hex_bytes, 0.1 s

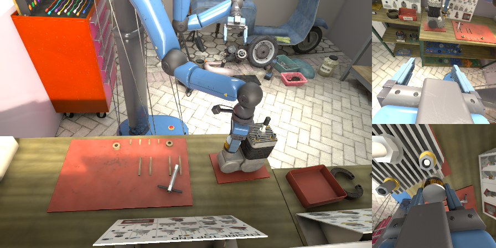R 225 629 516, 1 100 -1, -16 0 -99, 53. L 299 525 1116, -3 54 -84, -100 0 4, 94. Base. Camera 803, 6 72 69, 100 -8 0

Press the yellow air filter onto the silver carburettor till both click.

7FF80081A8008008008AD800800800800800800000800800800
